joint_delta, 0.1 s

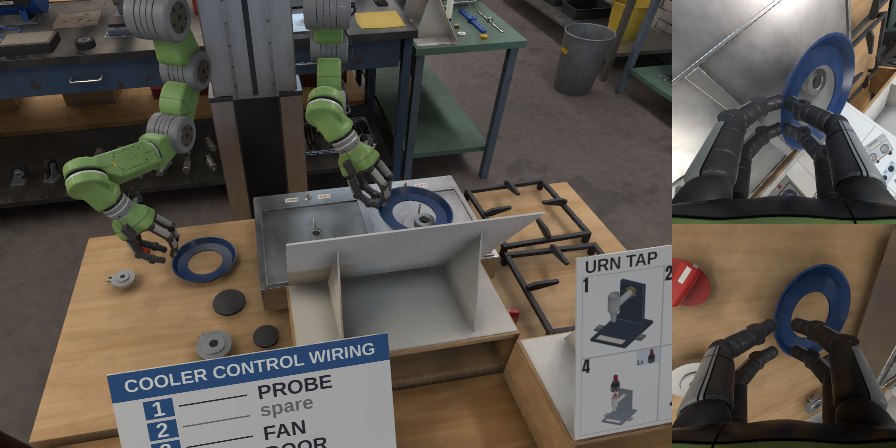R joints 27 -22 55 76 132 164 0, 405 -250 55, 1 44 -90, 0 90 44, 15, tips 18 -16 147, 18 15 146, -18 15 146, -18 -16 146. L joints -10 -37 59 103 96 135 1, 423 269 155, 32 47 -82, 45 69 57, 0, tips 18 5 146, 18 -7 145, -18 -6 145, -18 5 145. Torso joints 707. Base. Camera 1299 19 880, -74 12 -66, 16 99 -1

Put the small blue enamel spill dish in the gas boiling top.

R500499500501499500499501t500500500i500500500m500500500r500500500 L533511492491501490507501t500473482i500536474m499536475r500465474 B500500500
